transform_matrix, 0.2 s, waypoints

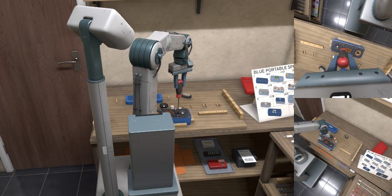R 352 -201 268, 2 0 -100, -35 94 -1, 31. Base. Camera -734 58 820, 87 -7 -49, -10 -99 -2
matrix: -0.938 -0.347 0.016 0.352 -0.347 0.938 0.001 -0.201 -0.016 -0.005 -1.000 0.268; gripper: 0.031
base: 0.000 0.000 0.000

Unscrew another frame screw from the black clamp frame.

matrix: -0.827 0.563 0.009 0.353 0.563 0.827 -0.014 -0.199 -0.015 -0.006 -1.000 0.268; gripper: 0.000
base: 0.000 0.000 0.001
